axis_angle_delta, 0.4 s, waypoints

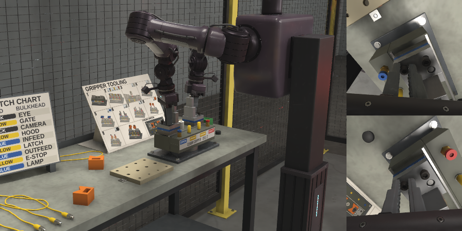R 465 -124 139, 4 7 -100, -87 49 0, 12. L 432 91 139, -5 -8 -100, 84 -55 0, 12. Base. Camera -726 1569 657, 59 -77 -25, -79 -61 1

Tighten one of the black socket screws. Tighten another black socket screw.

right position: 0.2 0.1 0.1; rotation: 0.00 0.00 1.00 49.5; gripper: 2.7
left position: -0.1 0.0 0.0; rotation: 0.00 0.00 1.00 49.5; gripper: 2.7
base: 0.0 0.0 0.0
